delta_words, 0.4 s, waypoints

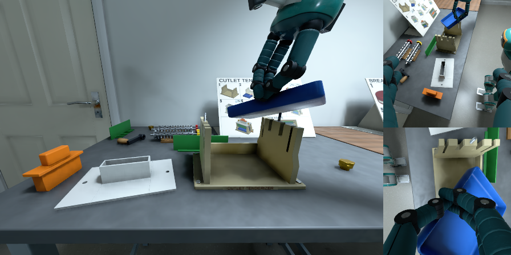R 127 -2 229, -25 96 15, 0 -16 99, 0, tips 0 0 142, 12 -3 143, -12 6 146. L -322 -187 137, 79 53 30, 28 13 -95, 126, tips 0 75 145, 12 -74 147, -12 -74 147. Base. Head -4 15. Camera 186, 0 25 97, 100 0 0

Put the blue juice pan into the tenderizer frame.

R left 7 down 6 near 2 tipnear 1 tipleft 1t500527479i500482488m500472483 L right 0
